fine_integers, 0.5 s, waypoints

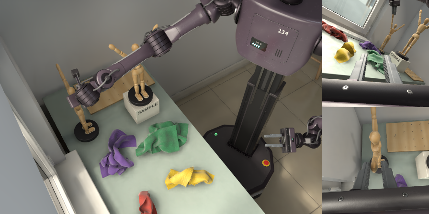R 617 -541 1170, -20 -63 -75, -94 33 -2, 21. L 193 150 911, 64 -76 12, -72 -54 43, 30. Base. Camera 1054 201 2207, -46 -35 -82, -59 81 -2
61695,-54082,116979,14462,-20477,5656,2092,19330,15001,91112,16013,-3496,14554,2994,0,0,0

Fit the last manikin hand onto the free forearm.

61932,-55887,125108,17368,-19826,4969,2092,19318,15043,91104,15998,-3487,14557,2993,-1,2,0
